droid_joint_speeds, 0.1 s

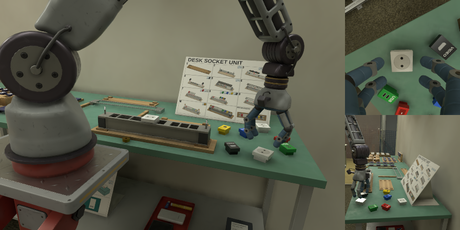R joints 55 37 103 0 40 -121, 609 -460 71, 0 1 -100, 41 91 1, 58, tips 18 -37 146, 18 37 146, -18 37 146, -18 -36 146. Torso joints 391. Base. Camera -65 -368 322, 91 27 -30, 30 -95 4

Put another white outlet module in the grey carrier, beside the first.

[0.00, 0.07, 0.00, 0.00, -0.07, 0.00, 0.54, 0.000, 0.000, 0.000, 0.000, 0.000, 0.000, 0.000, 0.000, 0.000, 0.000, 0.000, 0.000, 0.000, 0.000, 0.000, 0.00]
